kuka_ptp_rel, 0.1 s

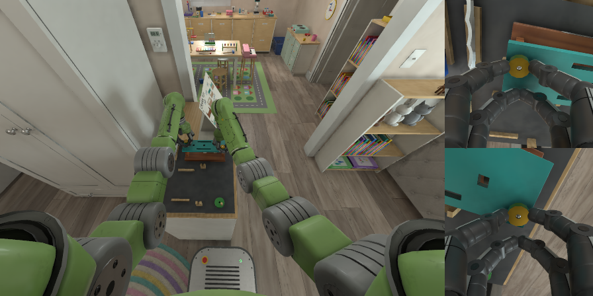R joints -21 43 18 45 124 142 -147, 619 -3 121, -7 -3 -100, 38 -93 0, 18, tips 18 -17 146, 18 17 146, -18 4 146, -18 -7 146. L joints 2 37 43 17 46 -126 141, 654 211 122, -7 -1 -100, 15 -99 0, 17, tips 19 17 146, 18 -17 146, -18 -4 146, -18 6 146. Torso joints 735. Base. Camera 124 -9 755, 62 2 -79, 2 -100 -1

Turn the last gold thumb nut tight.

R: PTP_REL {A1 -0.03, A2 0.97, A3 -2.01, A4 1.04, A5 0.52, A6 0.00, A7 12.74}
R: GRIP(3.0)
L: PTP_REL {A1 0.05, A2 -0.24, A3 -1.39, A4 2.50, A5 -0.32, A6 -0.82, A7 -12.25}
L: GRIP(2.8)
SET_torso({t1 1.0})
